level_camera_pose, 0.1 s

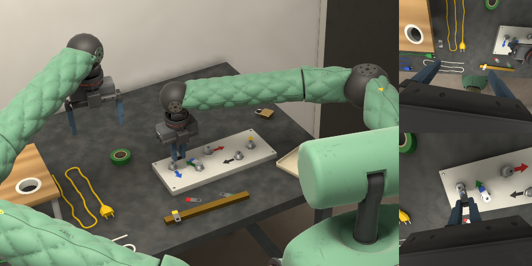R -126 1163 1525, -4 100 8, 89 0 46, 16. L -312 949 1388, 0 100 0, 95 0 30, 110. Camera 2046, -3 58 81, 100 6 0
R469791631496600508589500546016 L422737597500600500595500530110

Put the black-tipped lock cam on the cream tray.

R479788632497600507588500548000
